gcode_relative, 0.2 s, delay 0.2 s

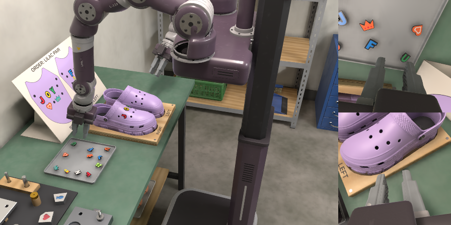R 329 -183 141, 28 65 -70, 94 -33 7, 24. L 470 243 89, 23 3 -97, 95 19 23, 29. Base. Camera -174 1099 903, 26 -77 -58, -95 -31 -1

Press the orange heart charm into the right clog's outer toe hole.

T1 G91 G1 X0.3 Y0.3 Z-0.1
T2 G91 G1 X14.4 Y19.2 Z-17.0 A-1.1 B4.5 C1.5 S29.1
